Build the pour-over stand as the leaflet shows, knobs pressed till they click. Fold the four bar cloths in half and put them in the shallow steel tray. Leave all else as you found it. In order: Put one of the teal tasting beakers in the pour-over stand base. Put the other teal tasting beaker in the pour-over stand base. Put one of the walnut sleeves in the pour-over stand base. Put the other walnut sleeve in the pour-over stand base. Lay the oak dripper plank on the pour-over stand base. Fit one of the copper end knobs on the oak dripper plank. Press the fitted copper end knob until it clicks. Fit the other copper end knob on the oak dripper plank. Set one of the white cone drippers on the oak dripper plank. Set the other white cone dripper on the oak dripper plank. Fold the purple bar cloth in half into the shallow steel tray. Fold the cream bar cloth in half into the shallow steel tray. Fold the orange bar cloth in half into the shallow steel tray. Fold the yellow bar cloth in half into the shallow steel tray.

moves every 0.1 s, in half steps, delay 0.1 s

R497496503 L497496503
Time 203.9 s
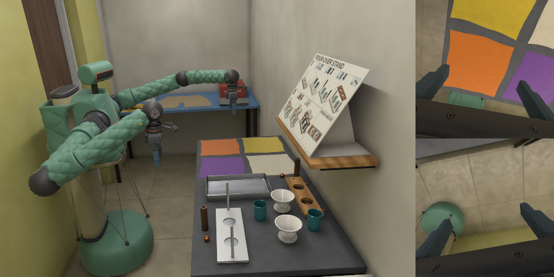C522 R439637542500600500506500400110e330636507 L532637704500600500506500400110e447598799

hold
L497498503
R498496501 L495498504 B501499500
L496498506 B501498500
L496496506 B501498500
L494498506 B501498500
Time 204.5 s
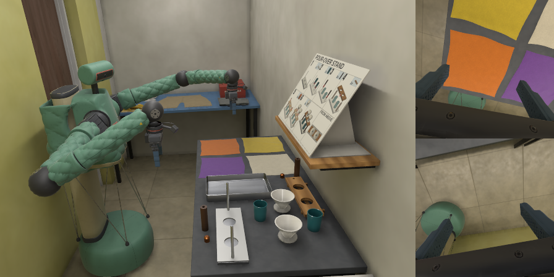C522 R439637541500600500506500400110e331636507 L532638704500600500506500400110e447598799

L492496509 B502497500
L492496509 B503496500
L492496507 B503496500
L492498509 B503496500
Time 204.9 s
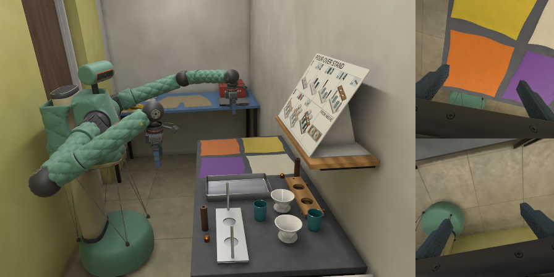C522 R440637540500600500506500400110e331636506 L532637704500600500506500400110e448598799

L489498512 B503495500
L488496514 B503494500
L490496514 B504494500
L490496514 B504494500
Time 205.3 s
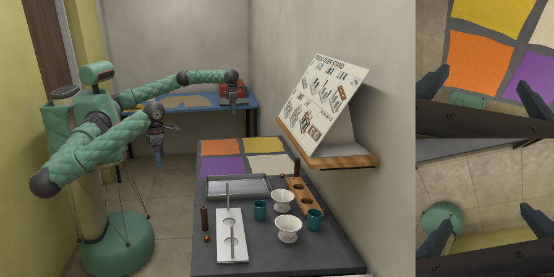C522 R442637538500600500506500400110e333636504 L531638704500600500506500400110e448598800

L488498514 B504493500
L486498515 B505493500
L486496515 B505492500
L487496517 B505492500
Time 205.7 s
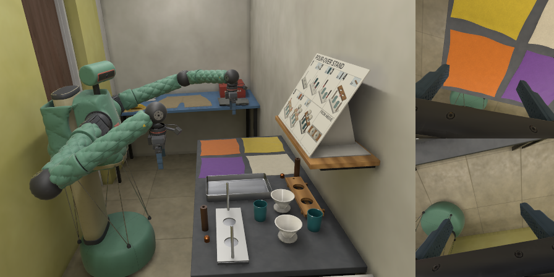C522 R444637535500600500506500400110e335636501 L531637704500600500506500400110e449598800

L485498520 B505491500
L485496520 B506491500
L485498520 B506491500
L483496520 B506491500
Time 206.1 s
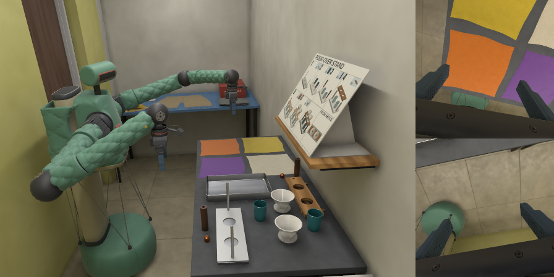C522 R446637531500600500506500400110e337636498 L531638704500600500506500400110e450598801

L482496523 B507490500
L482496521 B507489500
L484498522 B507489500
L482498523 B507489500
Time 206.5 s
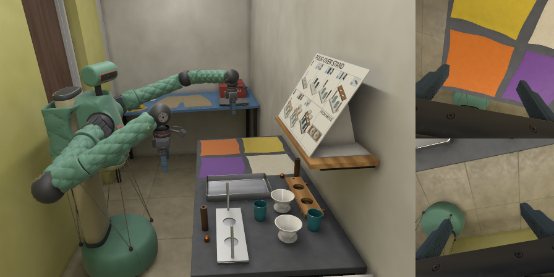C522 R449637528500600500506500400110e340636494 L531638704500600500506500400110e451598802

L481496525 B508488500
L479496526 B508487500
L481498525 B508487500
L480498523 B508488500
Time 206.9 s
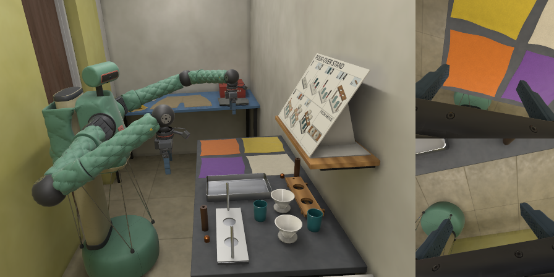C522 R453637523500600500507500400110e344636489 L531637704500600500506500400110e452598803

L480496528 B508488499
L478496530 B508487500
L478498528e492502515 B509486500
L479498526e490498516 B509486500
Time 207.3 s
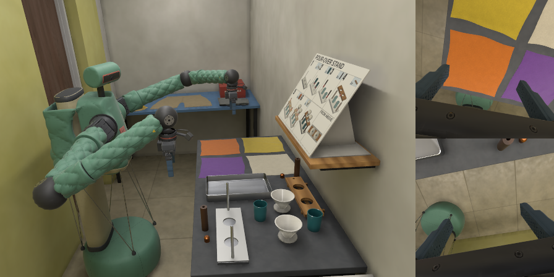C522 R456637518500600500507500400110e347636484 L531637704500600500506500400110e453599803

L479498526 B509486500
L477496526 B509486500
L476496531 B509486500
L478496530 B509486500
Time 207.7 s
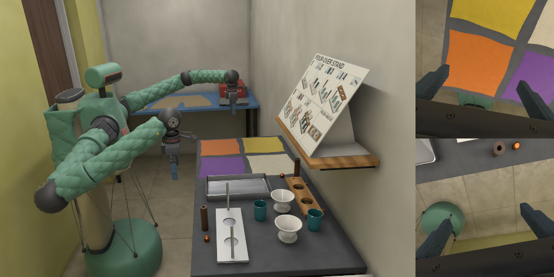C522 R461637512500600500506500400110e351637478 L531638704500600500506500400110e454598803

L478496530 B509485500
L478496528 B510485500
L476498529 B510485500
L477498533 B510485500
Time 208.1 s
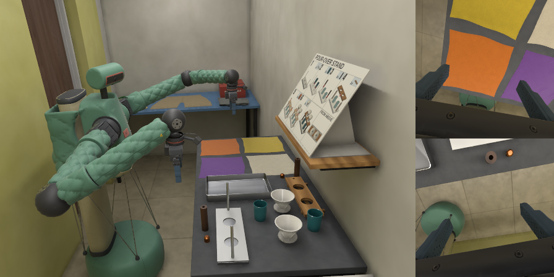C522 R465637506500600500506500400110e356637473 L531637704500600500506500400110e455599804

L475498533 B510484500
L475496533 B510484500
L476498529 B510484500
L476498531 B510484499
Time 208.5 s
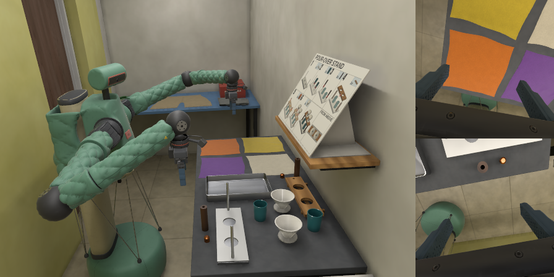C522 R469637500500600500506500400110e360636466 L531637704500600500506500400110e455600804

L475498531 B510484500
L475498532 B510484500
L476496531e485500518 B510485500
L476496531 B510485500
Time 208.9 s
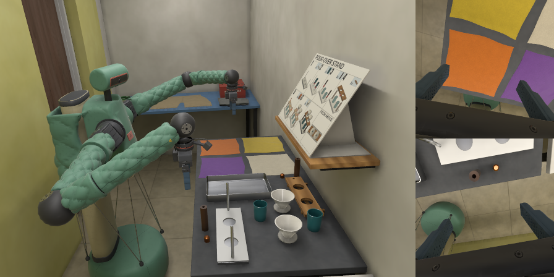C522 R474637494500600500506500400110e365637460 L531638703500600500506500400110e455601803

L475496533 B510484500
L476500531 B510484500
L476498531 B510484500
L476498531 B510485500
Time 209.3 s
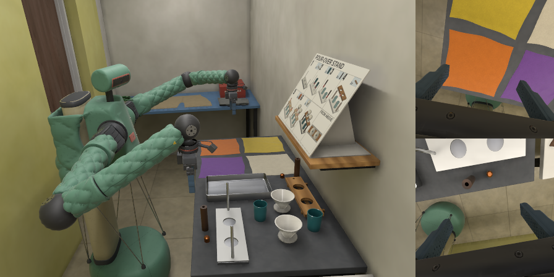C522 R478637487500600500506500400110e369637454 L531637703500600500506500400110e454601802

L476498531 B510485500
L475498533 B510485500
L476498531 B510484500
L476498529 B510485500
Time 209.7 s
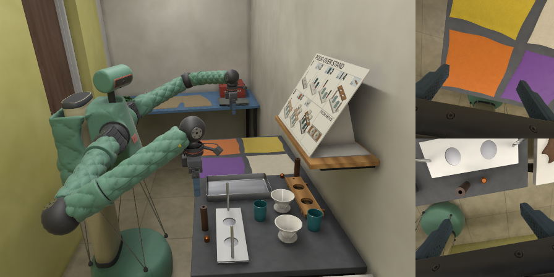C522 R483637482500600500506500400110e374636448 L531638704500600500506500400110e454602802

L478496528e482500516 B510485500
L476496531 B509485500
L476496531 B509485500
L476498529 B509486500
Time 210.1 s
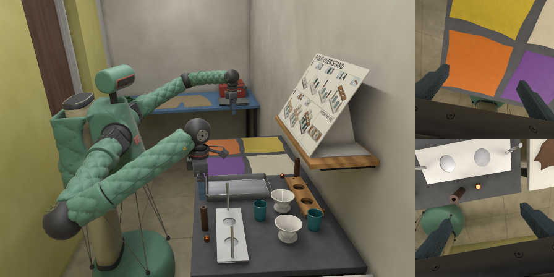C522 R487637475500600500506500400110e378636442 L532637703500600500506500400110e453603801

L478498528 B509486499
L480498528 B509486500
L480498528 B509486500
L478498528 B509486500
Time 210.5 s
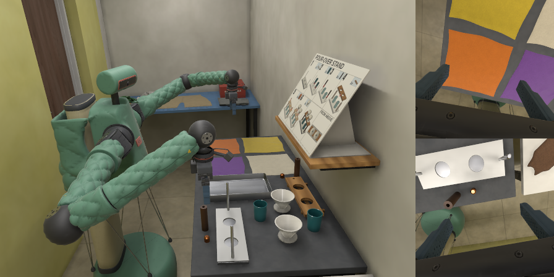C522 R491637470500600500506500400110e382636436 L531637703500600500506500400110e452604799

L477498526 B509486499
L479496526 B509487500
L481496525 B508487500
L482498527 B508488500
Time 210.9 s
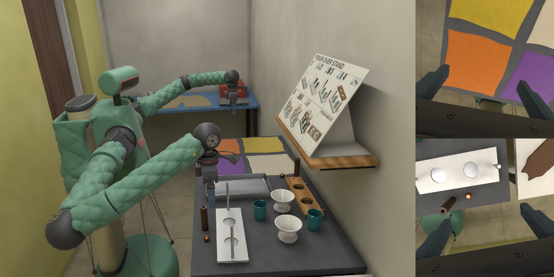C522 R495637464500600500506500400110e386636431 L532637703500600500506500400110e451606798

L481498525 B508488500
L481498525e484500509 B508488500
L483498525 B507488500
L482496521 B507489500
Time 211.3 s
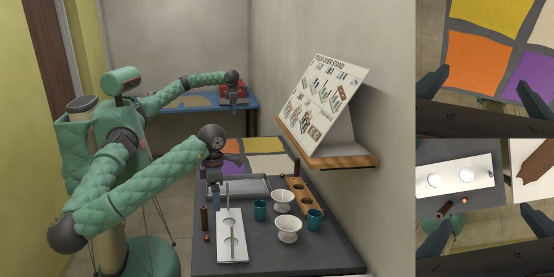C522 R499637459500600500506500400110e390636426 L532638703500600500506500400110e450607796

L480498523 B507489500
L482498523 B507490500
L484500522 B506490500
L485498520 B506490500
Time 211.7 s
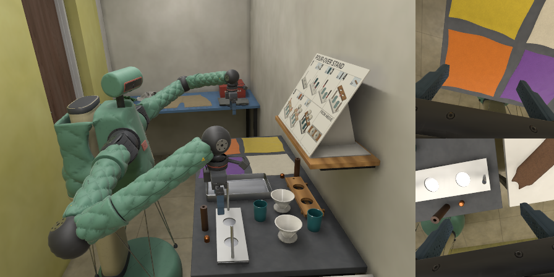C522 R502637455500600500506500400110e393636422 L532637703500600500506500400110e448607795

L485498520 B506490500
L485496518 B506491500
L487498517 B505492500
L487498517 B505492500
